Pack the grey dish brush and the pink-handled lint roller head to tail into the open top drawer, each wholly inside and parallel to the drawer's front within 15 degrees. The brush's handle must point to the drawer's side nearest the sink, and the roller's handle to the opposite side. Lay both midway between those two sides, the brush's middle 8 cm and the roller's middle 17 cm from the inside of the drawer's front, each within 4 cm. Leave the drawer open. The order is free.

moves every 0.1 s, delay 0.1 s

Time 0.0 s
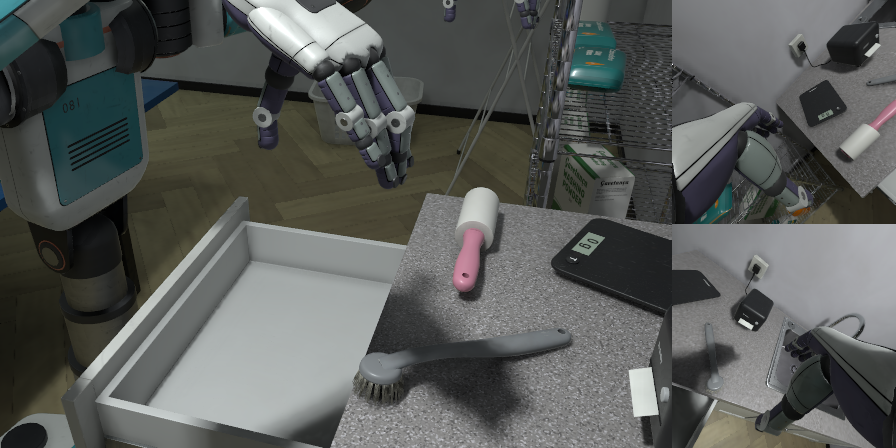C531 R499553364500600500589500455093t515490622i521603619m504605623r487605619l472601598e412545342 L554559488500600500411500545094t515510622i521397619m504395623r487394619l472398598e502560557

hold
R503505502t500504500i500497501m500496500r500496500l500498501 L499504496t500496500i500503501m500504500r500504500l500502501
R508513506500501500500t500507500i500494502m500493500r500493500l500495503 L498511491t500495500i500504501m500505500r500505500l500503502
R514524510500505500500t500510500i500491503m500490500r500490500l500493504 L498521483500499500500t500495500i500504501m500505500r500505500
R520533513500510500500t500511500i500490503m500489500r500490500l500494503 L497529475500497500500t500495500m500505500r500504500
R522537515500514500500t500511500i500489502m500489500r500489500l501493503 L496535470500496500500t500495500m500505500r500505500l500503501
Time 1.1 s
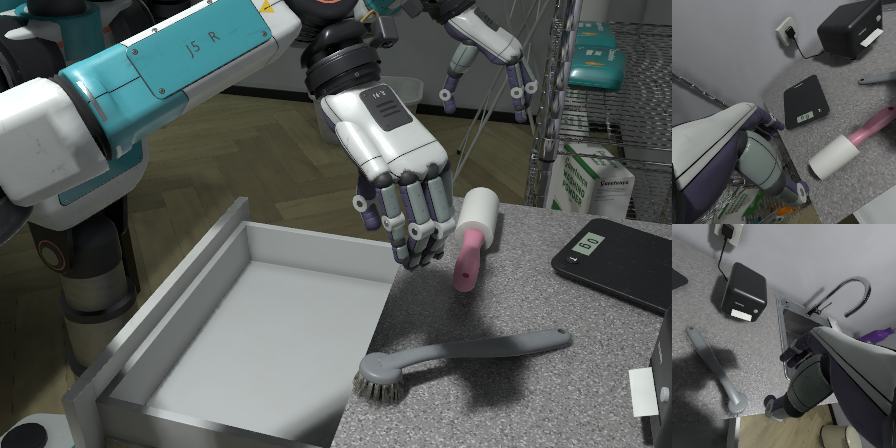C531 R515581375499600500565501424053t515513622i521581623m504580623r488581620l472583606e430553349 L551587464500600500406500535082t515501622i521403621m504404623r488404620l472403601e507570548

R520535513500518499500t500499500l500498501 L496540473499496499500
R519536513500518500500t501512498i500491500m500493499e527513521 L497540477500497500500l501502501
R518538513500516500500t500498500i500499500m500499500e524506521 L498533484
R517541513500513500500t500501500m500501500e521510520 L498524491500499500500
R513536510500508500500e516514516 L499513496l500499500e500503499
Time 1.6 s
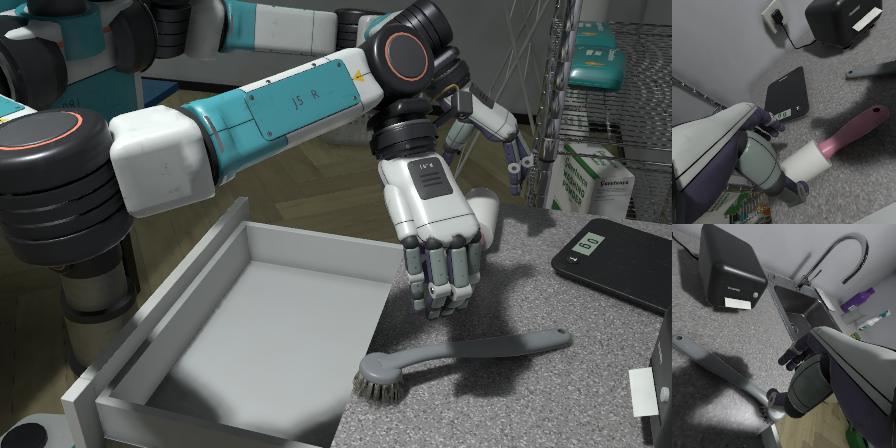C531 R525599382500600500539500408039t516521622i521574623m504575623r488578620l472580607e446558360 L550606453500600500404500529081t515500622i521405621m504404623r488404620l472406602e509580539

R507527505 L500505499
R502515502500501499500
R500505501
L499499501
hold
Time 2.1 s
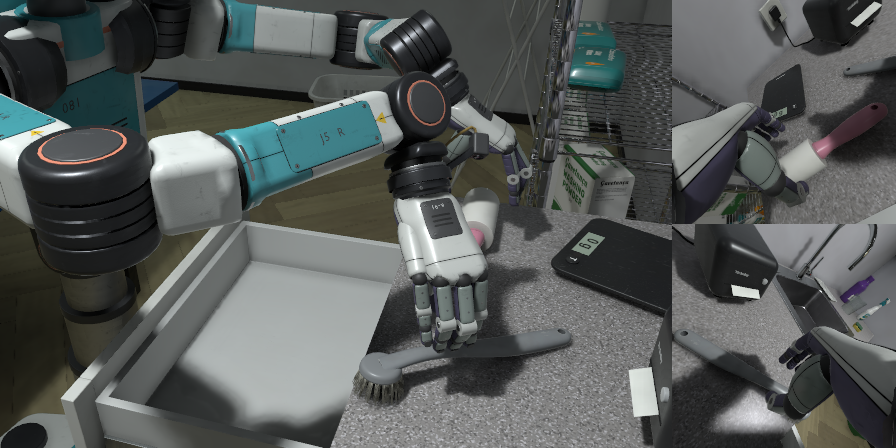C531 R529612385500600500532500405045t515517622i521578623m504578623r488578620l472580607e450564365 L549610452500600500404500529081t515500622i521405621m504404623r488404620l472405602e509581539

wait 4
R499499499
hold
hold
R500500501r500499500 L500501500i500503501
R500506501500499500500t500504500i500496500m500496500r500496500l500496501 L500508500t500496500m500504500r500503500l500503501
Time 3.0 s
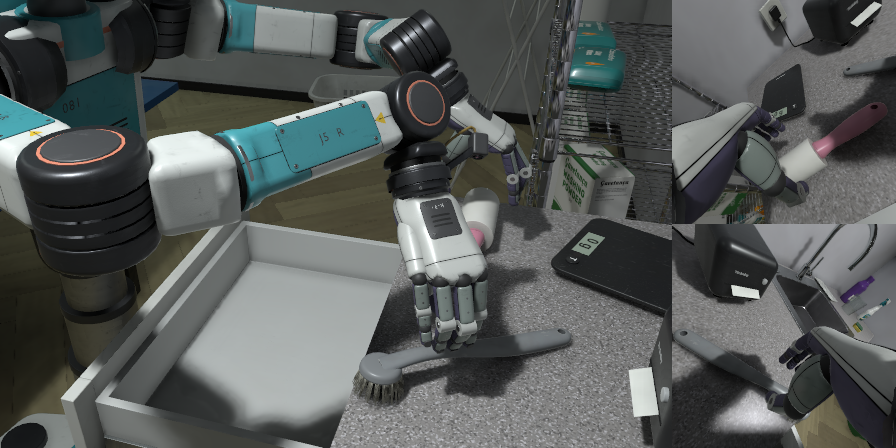C531 R529612384500600500532500405045t515517622i521578623m504578623r488578620l472580607e450564364 L549610452500600500404500529081t515500622i521405621m504404623r488404620l472405602e509581539

R500513500t500505499i500497500m500498500 L499516500i500505501m500501500r500504500
R499519500t501517496i500491499m500495499 L499523500t500491500i500506501m500502500r500503500
R500521500500499500500t500501500i500499500m500498500 L499526500t500499500i500501500m500502500l500499500
R500517500t500506499i500495500m500497500 L499522500500499500500l500500501
R500511500t499493502i500502501m500500501 L499514500i500497500
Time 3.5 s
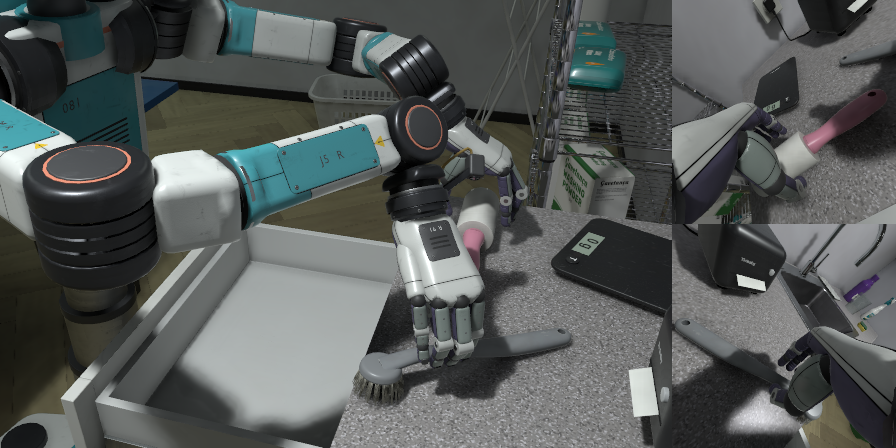C531 R529620385500600500534500406029t516528620i521571622m504573622r488574620l472576607e450568364 L549620452500600500404500529070t515494622i521411623m504407623r488408620l472408603e508585539

R499506500i500502500 L500506499
Rm500501500
hold
L499499501
Rt500502500i500499500m500498500r500497500l500498500 Lt500498500i500502500m500502500r500501500l500501501
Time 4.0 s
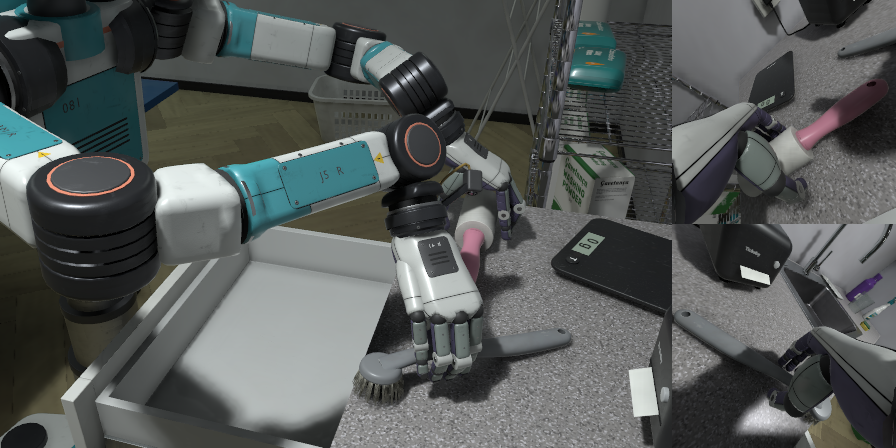C531 R529623385500600500534500406037t515522622i521574623m504573623r488574620l472576608e450570364 L549624451500600500404500528074t515497622i521408622m504408623r488408620l472408603e507587539

Rt500506500i500495500m500494500r500494500l500494500 L499500500t500495500i500505501m500505500r500505500l500504501
R500500500t500509500i500492500m500491500r500491500l500491500
Rt500510500i500490500m500495500r500494500 L500500500t500496500i500506500m500505500r500504500l500503501
Rt500504500i500496500m500495500r500494500l500494500 Li500504500m500505500r500505500l500499500
Rt500504500i500495500m500496500r500496500 Lt500498500i500503500m500505500
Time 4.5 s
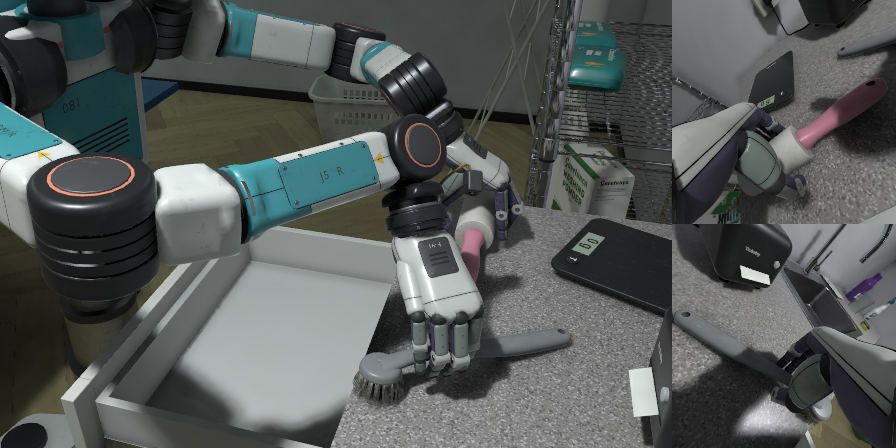C531 R529623384500600500534500406022t515530622i521566623m504566623r488566620l472568608e450570364 L549624451500600500404500528064t515492622i521414623m504413623r488412620l472412604e507587539

Rt500503499i500498500m500498500 Lt500498500i500505500m500505500r500505500l500501500
Rt501508497i500495499m500498499 Lt500497500i500505500m500505500r500505500l500503501
Rt501500500i499500500l500499500 Lt500497500m500505500r500505500
Rt500503499i500497499r500496500l500496500 Lt500497500i500504500m500505500r500505500l500501500
Rt500506498i500494499m500498500r500495500l500495500 Lt500497500i500505500m500505500r500505500l500502501
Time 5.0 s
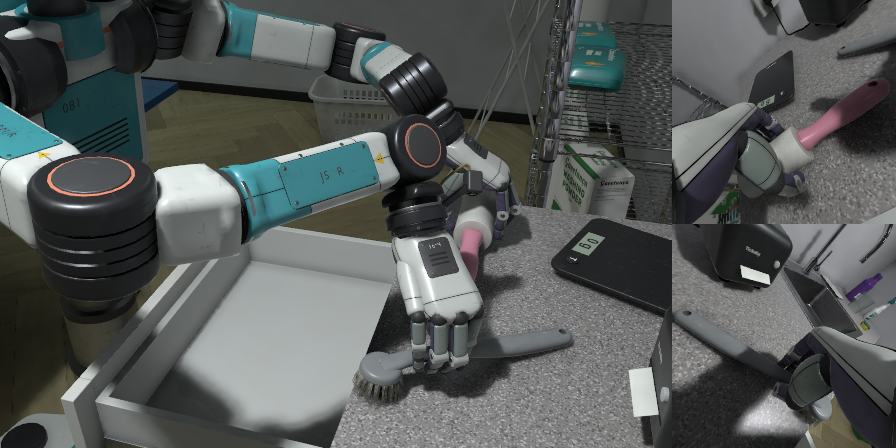C531 R529623385500600500534500406013t515534621i521563623m504562622r488562620l472564608e450570364 L549624452500600500404500528053t515488622i521420623m504421623r488419620l472413605e507587539

Rt501511496i500493498m500497499 Lt500501500i500505500m499500500r500505500
Lt500497500i500501500m500501500r500506500
Rr500497499l501499500 Lt500491499i500501500r500501500l500504501
Rt500509497m500499500l501500500 Lt500486498i500503500m500503499r500501500l500507502
Lt500486498i500505500m500503499r500502499l500510502
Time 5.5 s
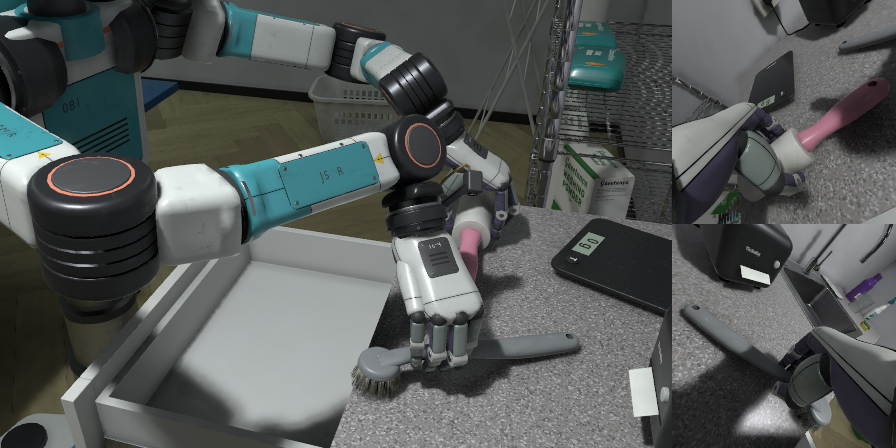C531 R529623385500600500534500406011t516535621i521562622m504560621r488559620l472560608e450570364 L549624452500600500404500528051t516489623i521423623m504423623r488425620l472415606e507587539

R500498500 L499499500t500486498i500509499m500506499
R499492501 L499493500r500503499l501506501
R499485501 L500485500t499487498r500502500
R499478500e500486499 L500477500i500507499
R499474499 L499473500t499486497l500498500
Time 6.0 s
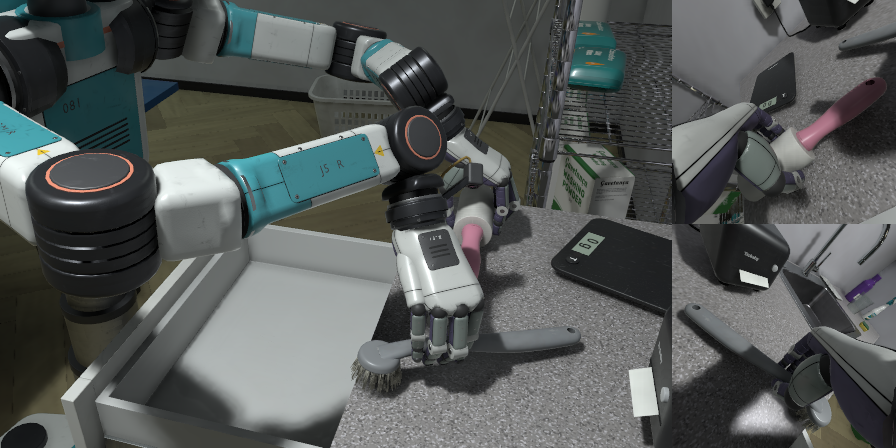C531 R529620385500600500534500406011t516535621i521562622m504560622r487558620l473560608e450569364 L549621452500600500404500528049t516487623i521424623m504424623r487424619l472426608e508586539

R500476500 L499476500
R500483501t499508498 L499483500
R500491500 L500491500
R499497500
hold
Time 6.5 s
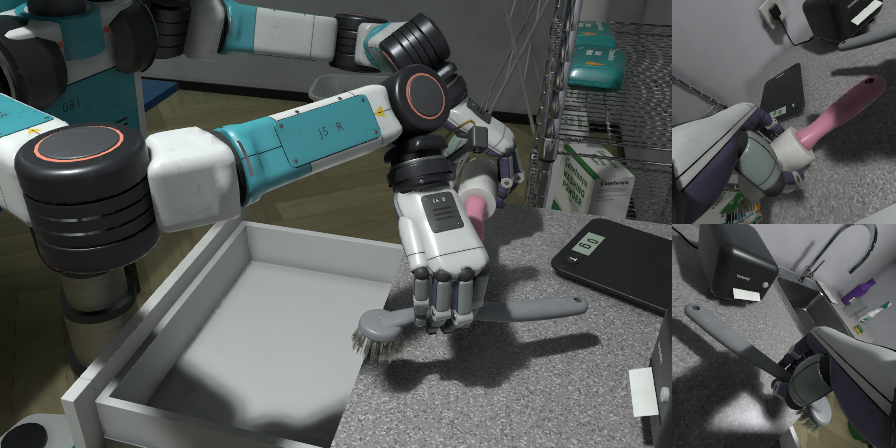C531 R529610385500600500534500406011t515535621i521562622m504560622r487558620l473560608e450563364 L549611451500600500404500528049t516486622i521423623m504423623r487423620l472425608e509582538

hold
R495492504500499500500t499507497i500495499
R490483509500495500500
R484476515500487500500
R480473519500478500500t499506498e483483484 Lt498487498i500508500l500501500
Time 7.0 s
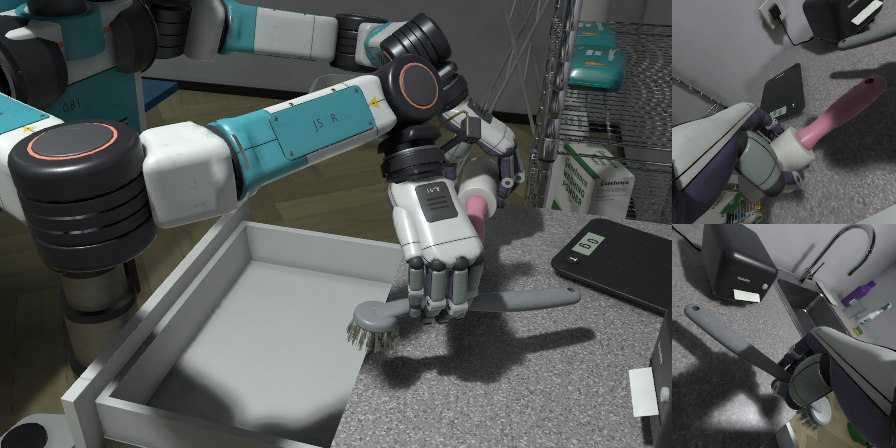C531 R527607386500600500537500407011t515535621i521562622m504559622r487558620l473560608e449562363 L549611451500600500404500528049t516486622i521423623m504423623r487423620l472425608e509582538

R480478518500473500500
R481485517500471500500
R483492516500471501500 Ll500502500
R484494514500471500500
R485497513501470500500
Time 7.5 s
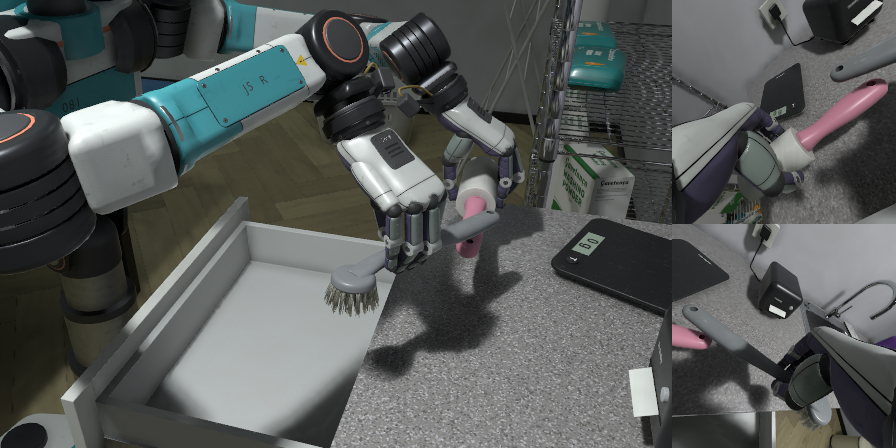C531 R517597396500600499577500436011t515534621i521561622m504559622r487558620l473560608e439557354 L549611451500600500404500528049t515487622i521423623m504423623r487423620l472426608e509582538

R485499513501470500500
R486499513500471500500e481502488
R486499513500471500500e481500489
R486499513500470501500
R486500512500470501500
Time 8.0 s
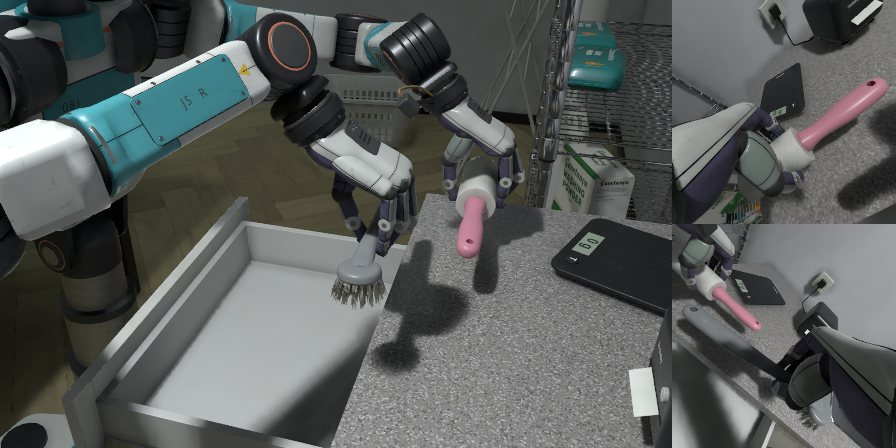C531 R509596404500600500599499487011t515534621i521561622m504559622r487558620l473560608e427558347 L549611451500600500404500528049t515487623i521423623m504423623r487423620l472426608e509582538

R486500512501471500500
R487499513501471500500
R486499513500470500500
R486499513500470500500
R486500512500471500500
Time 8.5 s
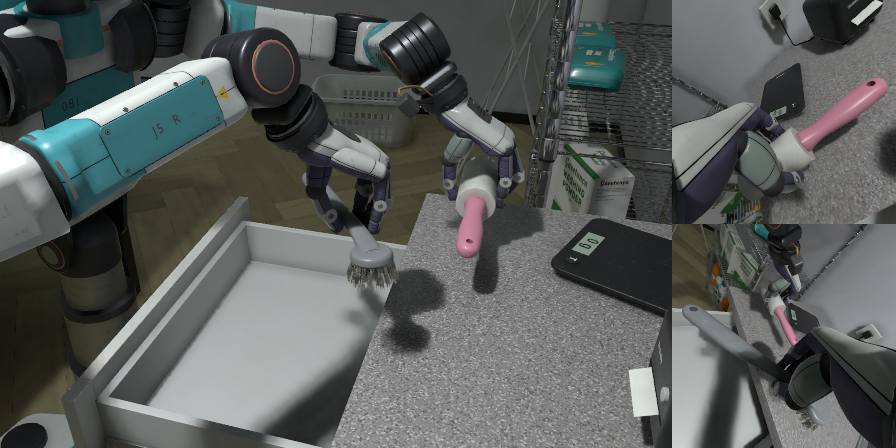C531 R502596411500600500590500543011t515534621i521561622m504559622r487558620l473560608e421562343 L549611451500600500404500528049t515487623i521423623m504423623r487423620l472426608e509582538

R486499512500471500500
R486499513500470500500
R486500513500470500500e509504504
R486500513500470500500 Le501498502
R486499513500470500500
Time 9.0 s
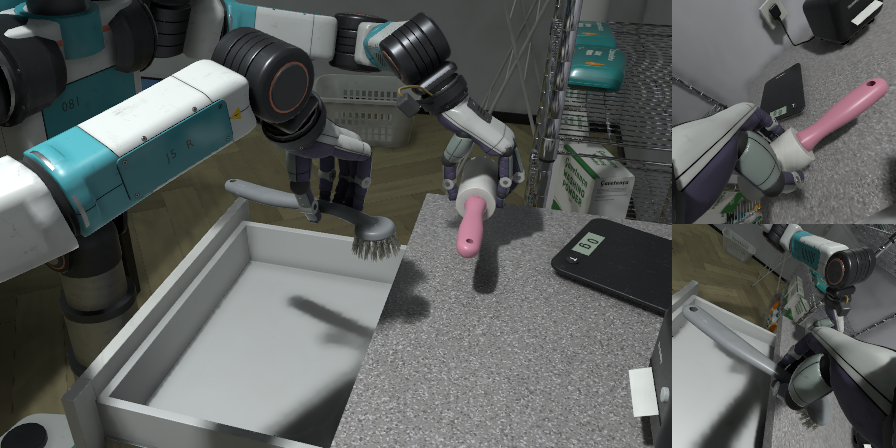C531 R494596418500600500553500585011t515534621i521561622m504559622r487558620l473560608e423565344 L549611451500600500404500528049t515487623i521423623m504423623r487423620l472426608e509582538

R486498513500470500500
R486500513500471501500
R487500513500471501500t498506498i500496499r501497499
R487499513500470500500
R486499513500470500500e519501513
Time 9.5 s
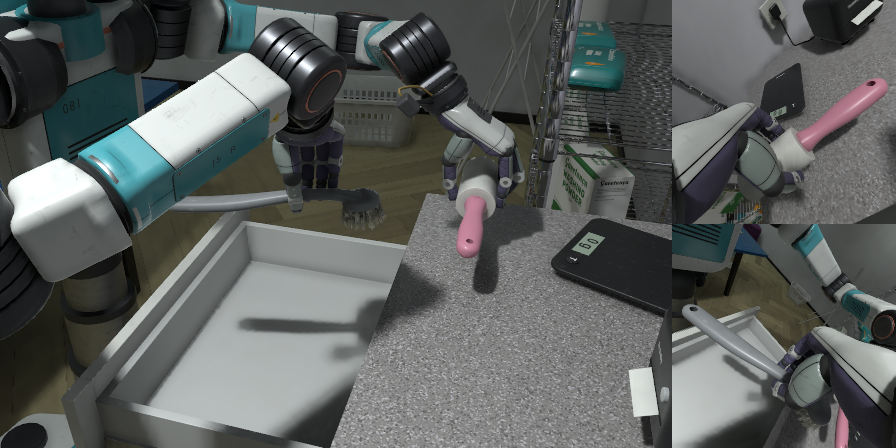C531 R486596425500600500499500600011t515534621i521561622m504559622r487558620l473560608e432569349 L549611451500600500404500528049t515487623i521423623m504423623r487423620l472426608e509581538

R486500513500471500500e519499514
R486500512500471500500
R486501513499470500500
R486501513500470500500
R485501514500471500500
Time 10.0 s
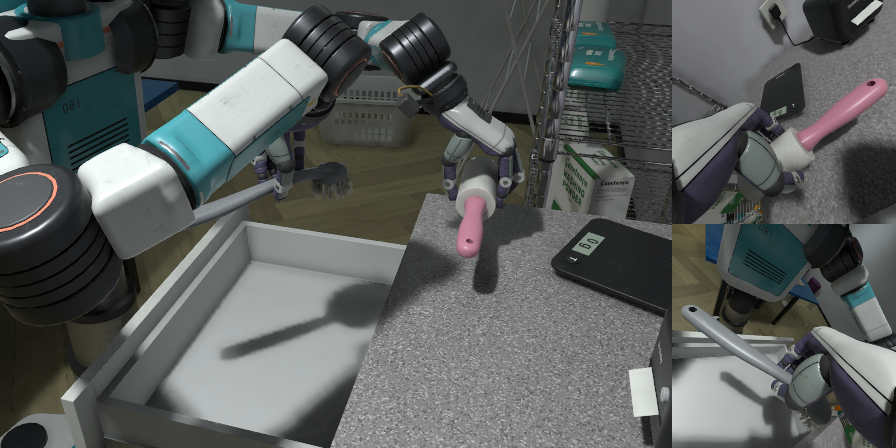C531 R479596432500600500444500583011t515534621i521561622m504559622r488558620l473560608e443570358 L549611451500600500404500528049t515487623i521423623m504423623r487423620l472426608e509581538

R483503515500471500500e519500520
R482508517500471500500e518499520
R481516519500471500500e516496518
R480525519500473500500e515499519
R485537513499482500500e509502512
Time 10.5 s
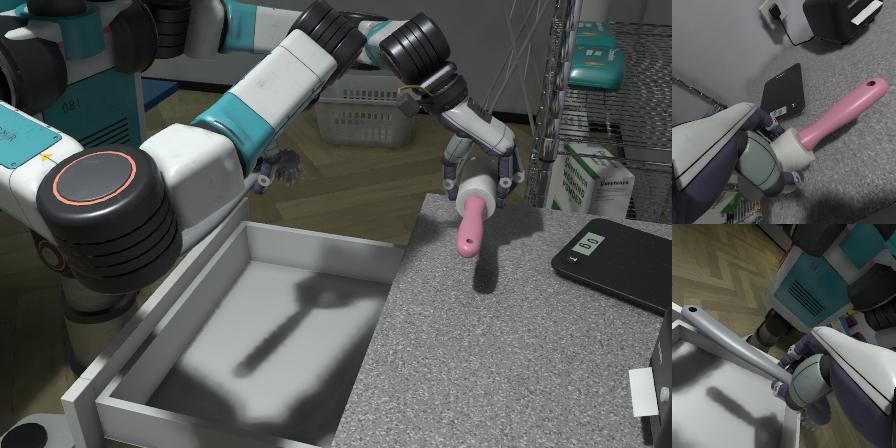C531 R470601441500600500408500540011t515534621i521561622m504559622r488558620l473560608e453570368 L549611451500600500404500528049t515487623i521423623m504423623r487423620l472426608e509581538

R491547507500491500500e503511506
R496551502e498522502 Li499507499r501503499l500502500
R499552501500499500500e496528501
R500552500e496528502
R500551500e495528503
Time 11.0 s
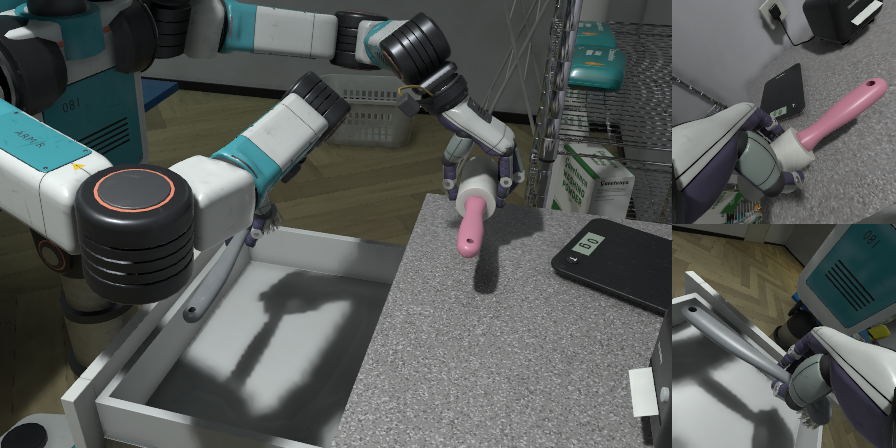C531 R465624445500600500403500522011t515534621i521561622m504559622r488558620l473560608e455578372 L549611451500600500404500528049t515487623i521423623m504423623r488424619l472426607e509581538

R500550500e494526504 Lt498486497r500501500l500501500
R499548500t500507498r500498499e494524505
R499539500e495519504
R499529500e497514503
R500520500
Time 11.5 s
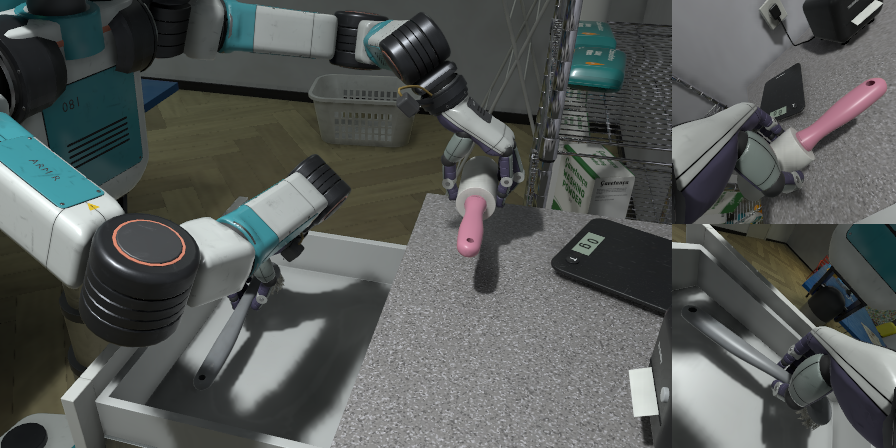C531 R465652445499600500402499522011t515534621i521561622m504559622r488558620l473560608e452592375 L549611452500600500404500528049t515487622i520423623m504424623r488423619l472426607e509581538

R500513500
R500507500
Rt499506498
hold
hold
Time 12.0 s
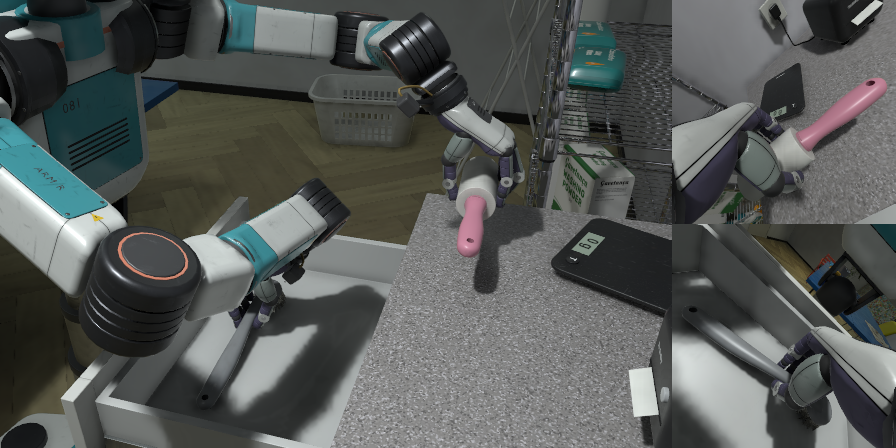C531 R466660445500600500402500522011t515534621i521561622m504559622r488558619l473560608e452596376 L549611451500600500404500528049t515487622i520423623m504424623r488423619l472426607e509581538

Rt500503499i500498500r500499500 Lt499479495i500511499m500507498r501502500
R499500500t501500500i500501500r500501500 Lt500475494i500513499m500508498r501503500
Rt500499500m500501500l500501500
Rr500501500
Rt499499500i500502500m500502500r500501500l500502500
R500498501i500501500m500502500r500501500l500502500
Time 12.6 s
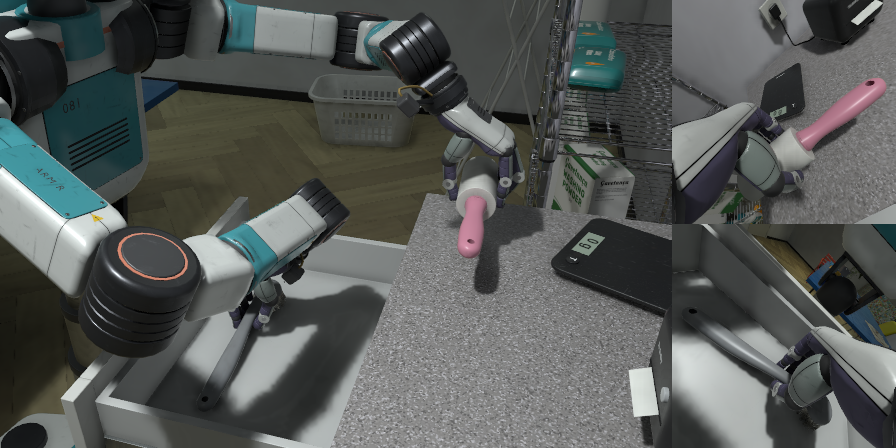C531 R465661445500600500402500522014t515533622i521563623m504560622r488559620l473561608e452596376 L549611451500600500404500528048t515486622i520423623m504424623r488423620l472426607e509581538

R500489500t500495500i500505500m500506500r500505500l500506500
R500476500t500489500i500510500m500510501r500508499l500512500
R500463500t500486500i500513500m500512501r500513500l499514499
R499454500t500487500i500514500m500513501r500516500l500514499e504476492
R500449500500501500500t500489500i500513500m500512500r500515500l500512498e505472493
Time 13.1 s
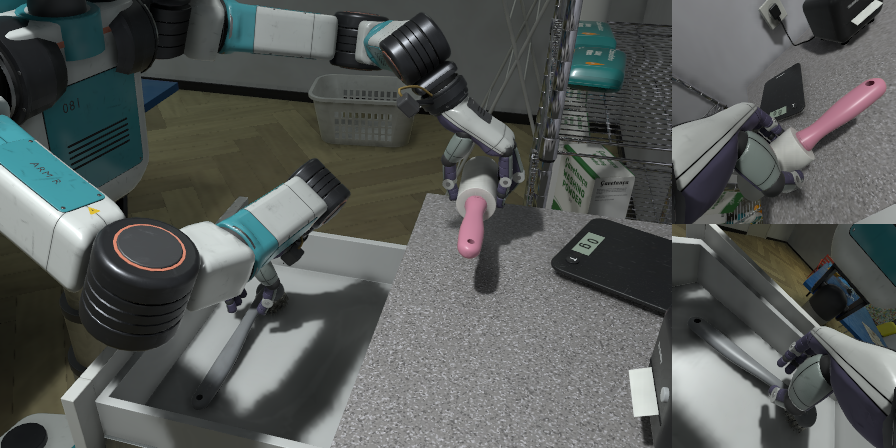C531 R465651445500600500402500522033t515523622i521572623m504570623r488567619l472572608e452592375 L549611451500600500404500528048t515486622i520423623m504424623r488423620l472426607e509581538

R499447499500503500500t500490500i500512500m500512500r500513500l500511498e503473492 L498499500
R498447494500509500500t500489500i500511499m500512500r500512500l500510497e496474485 L490497497500502500500
R497449487500515501500r500509500e488475478 L481495493500506500500
R495456475500521501500i500503500e476477467 L472494488500514499500
R494464464500526500500i499500500 L467496486500522500500
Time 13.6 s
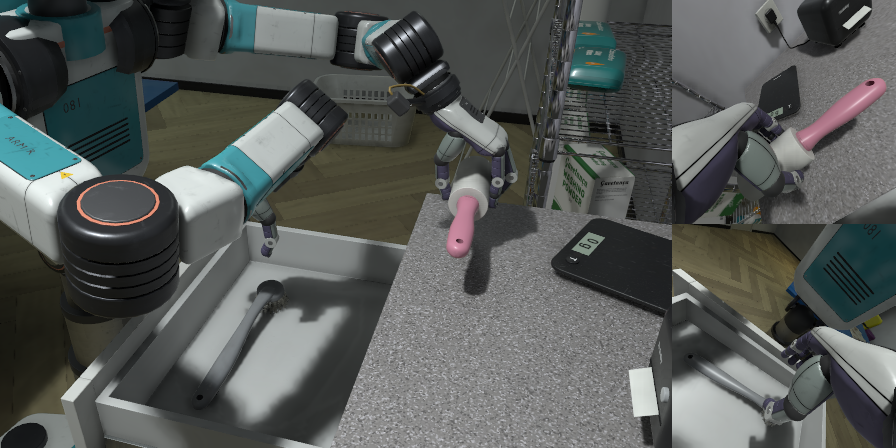C531 R465622442500600500406500535068t515507622i522591623m504588623r488588620l472589604e451576367 L545610450500600500405500532048t515486622i520423623m503424623r488423620l472426607e509581538

R492473457500529500500 L470497487500527501500
R491481452500530501500i500499500 L475497490500530500500
R490489450500530501500e437492462 L478498492500530500500
R490493449500530500500e433493468 L480499493500530501500
R491496449500530500500e434494476 L481499493499530501500
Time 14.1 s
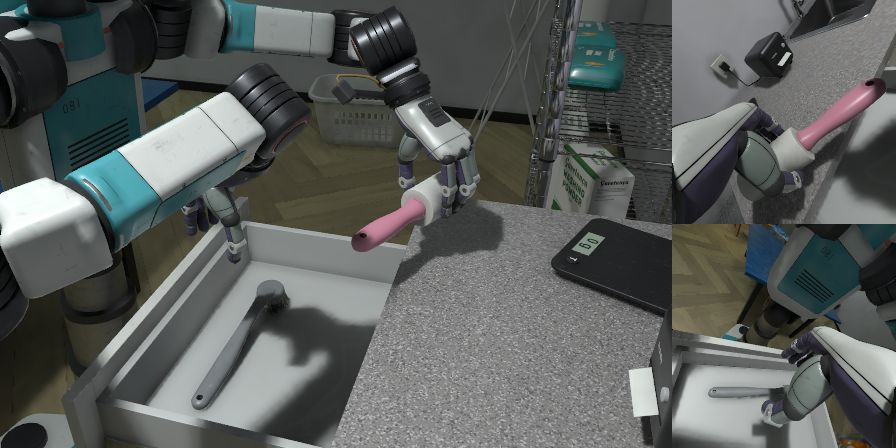C531 R461609418500600500438500578070t515505622i521590623m504590623r488590620l472590604e423569344 L530609444500600500433500574048t515486622i520423623m503424623r488423620l472426607e508581542

R491497449500530500500 L482499493499529500500
R490497449500529500500 L482499493500529500500
R490497448499529500500 L481499492500530500500
R490496447499528500500 L482499492500530500500
R491496448500525500500 L482500493500530500500
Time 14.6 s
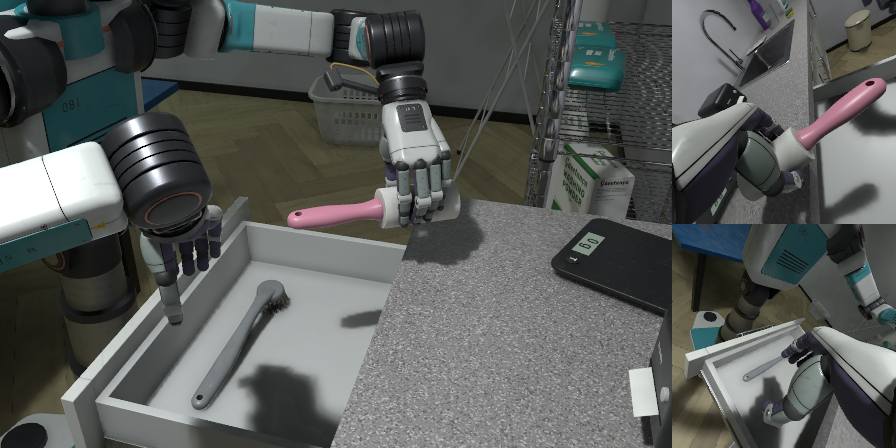C531 R455607389500600500491500600070t515505622i521590622m504590623r488590620l472590604e387567336 L520609440500600500484500599048t515486622i520423623m503424623r488423620l472426607e508581542

R491497450500518500500 L481500493500530500500t499475494m501508498r499503500l501502500
R492497454499512500500 L481499493500530500500
R493498465499506501500 L482499493500530500500
R495498477500502501500 L482500493500529500500
R498499489 L482501492500529500500e506501476
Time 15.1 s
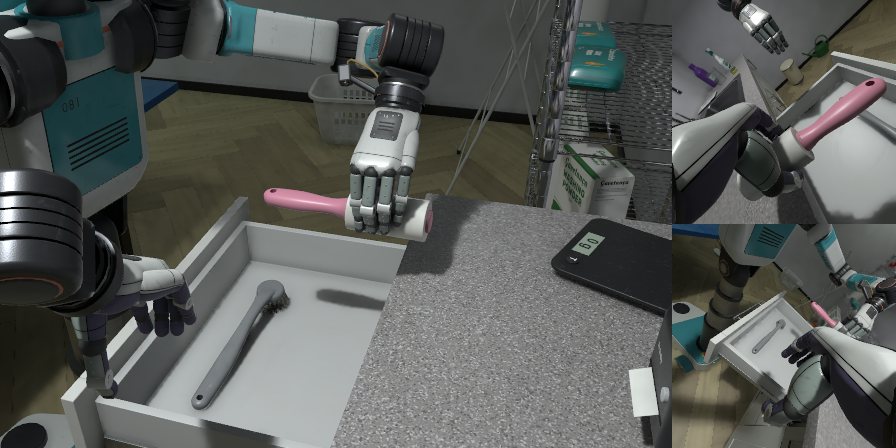C531 R450605364500600500522500598070t515505622i521590622m504590623r488590620l472590604e369565337 L509609436500600500540500591048t515486622i520423623m504424623r487423620l472426607e510584533

L482502492500530500500r500504499
R500500500 L482503493500530500500
L482504493500530500500
L482506493500530500500
L483507493500529500500
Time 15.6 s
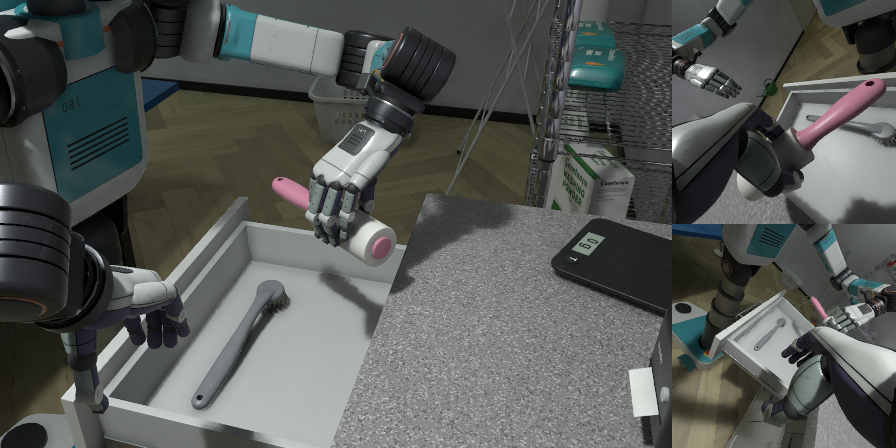C531 R450605361500600500522500598070t515505622i521590622m504590623r488590620l472590604e369565337 L499611431500600500584501555048t515486622i520424623m504424623r487424619l472426607e513585518

L484509494500529500500
L484511494500529500500
L483515494500530499500e498502470
L483519493500529499500e499497472
L483528493500527500500e497499475
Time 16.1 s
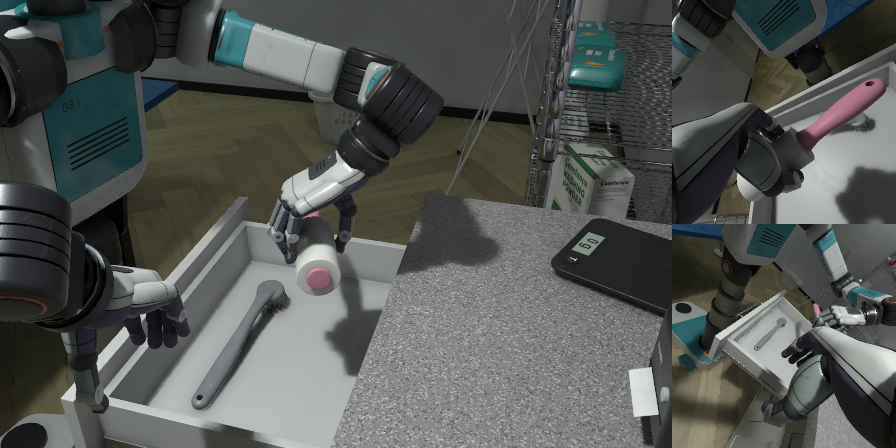C531 R450605361500600500522500598070t515505622i521590622m504590623r488590620l472590604e369565337 L490617428500600500600500501048t515486622i520424623m504424623r487424619l472426607e512588502

L484538494500523500500e496501478
L488546496500514500500e496506487
L493550498i501513498r501503500l499501500e494515495
L497551499e492521499
L499549500e492522499
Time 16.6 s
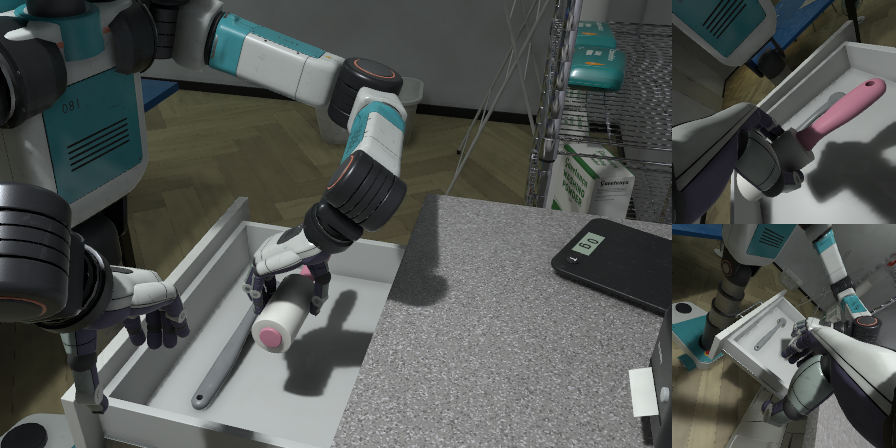C531 R450605361500600500522500598070t515505622i521590622m504590623r488590620l472590604e369565337 L483639425499600501595501467048t515486622i521424623m504424623r487424619l472426607e510591492

L499540500
L500529500
L500519501
L500513501
L500507500
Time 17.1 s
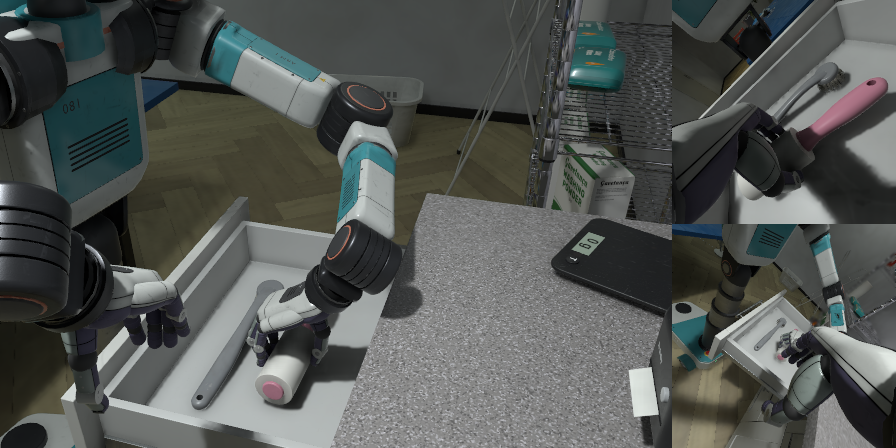C531 R450605361500600500522500598070t515505622i521590622m504590623r488590620l472590604e369565337 L483660425499600500595501468048t515486622i521424623m504424623r488423620l472426607e506600491

Ll501502501
hold
hold
L500500500t500487498i500506499m500504499r500502500l500501500
L500501500t499500500i499500500m499500500r499500500
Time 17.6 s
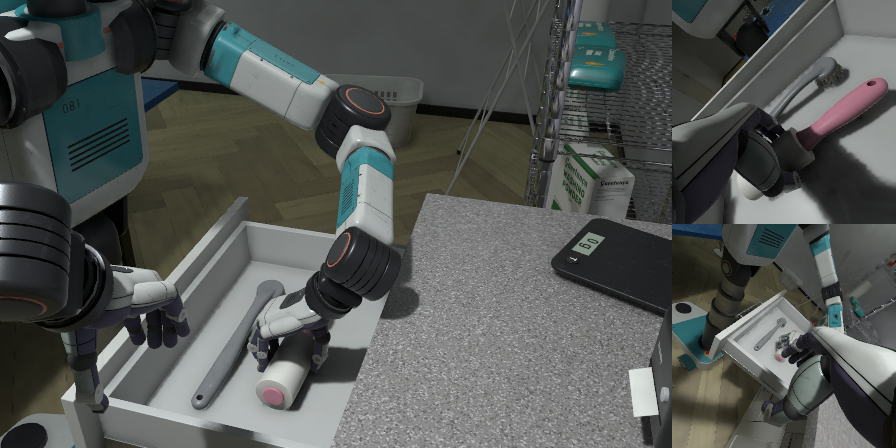C531 R450605361500600500522500598070t515505622i521590622m504590623r488590620l472590604e369565337 L483661425500600500595500468049t515486622i522423623m504423623r488423620l473426608e506601491

Lt500501500i500499500m500499500r500499500l500501500
hold
Lt500501500i501499500m501499500r501499500l500499500
Li500499500m500499500r500498500l500497500
Lt499505500i500495500m500495500r500495500l500494499
L500498501t500507499i500492500m500491500r500491500l500490498
L499490501t500508499i500490500m500489500r500489500l500487497
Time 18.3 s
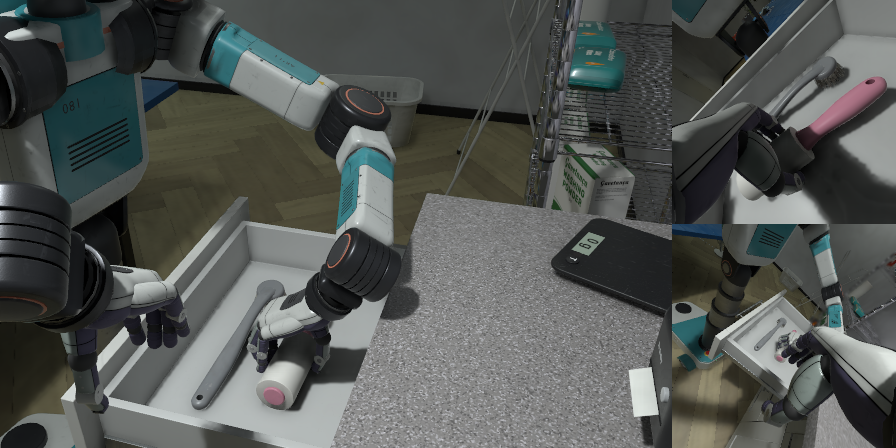C531 R450605361500600500522500598070t515505622i521590622m504590623r488590620l472590604e369565337 L483662425500600500595500468054t515489623i521420623m504421623r488420620l473423607e505601491

L499480500t500503500l500489497
L500469500
L500460500t500499500e508480501
L500454500
L500452500
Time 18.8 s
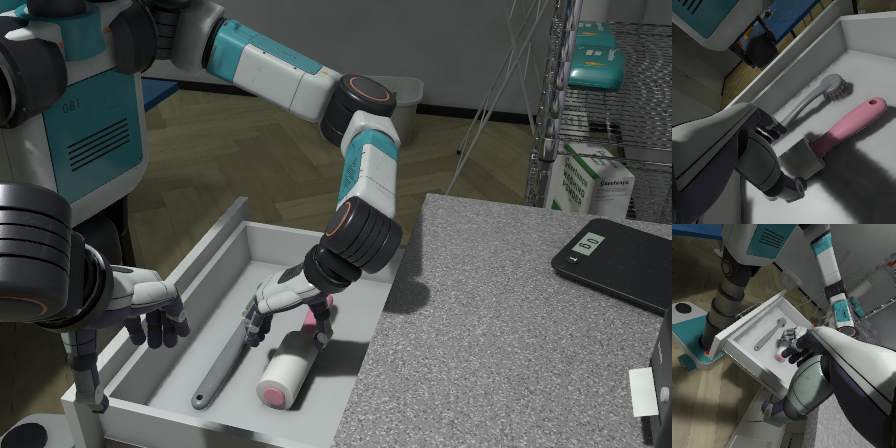C531 R450605361500600500522500598070t515505622i521590622m504590623r488590620l472590604e369565337 L483649425500600500595500468071t515495622i522410623m504410623r488410620l473409604e508595492

L500452500
L500451500
L500454500e506476497
L500459500e505477496
L500469501e504478497
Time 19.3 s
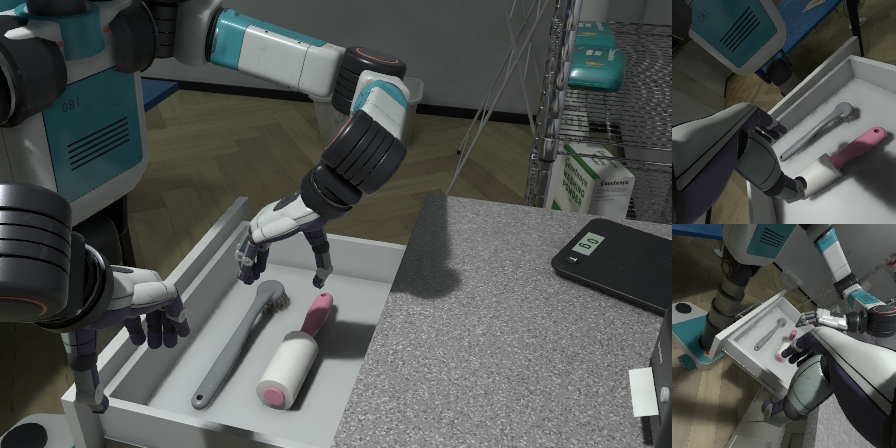C531 R450605361500600500522500598070t515505622i521590622m504590623r488590620l472590604e369565337 L483622425500600500595500468070t515495622i522410623m504410623r488410620l473409604e512583492

L499480501e504478499
L499490500e502486499
L500497500e501494500
Le500499500
hold
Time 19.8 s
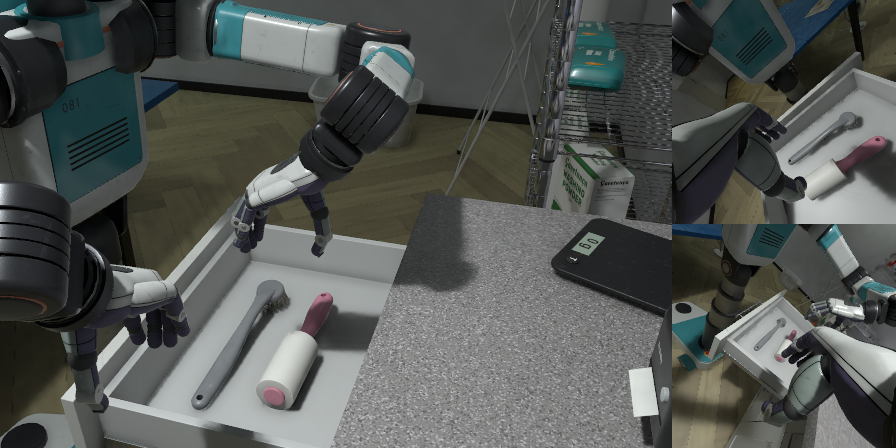C531 R450605361500600500522500598070t515505622i521590622m504590623r488590620l472590604e369565337 L483613425500600500595500468070t515495622i522410623m504410623r488410620l473409604e513574491

hold
hold
hold
hold
hold
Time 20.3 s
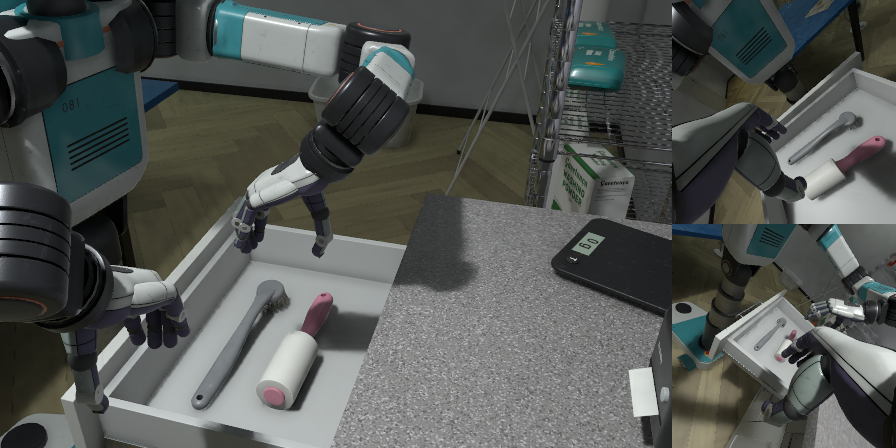C531 R450605361500600500522500598070t515505622i521590622m504590623r488590620l472590604e369565337 L483613425500600500595500468070t515495622i522410623m504410623r488410620l473409604e513575491

hold
hold
hold
hold
hold
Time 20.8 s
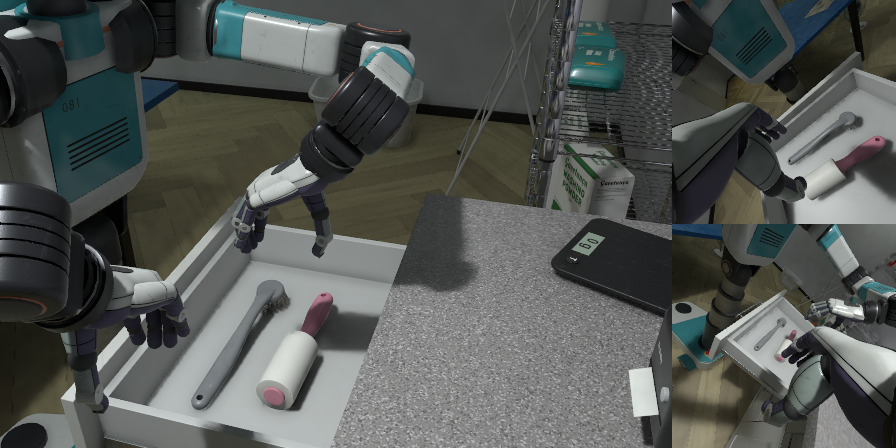C531 R450605361500600500522500598070t515505622i521590622m504590623r488590620l472590604e369565337 L483613425500600500595500468070t515495622i522410623m504410623r488410620l473409604e513575491

done
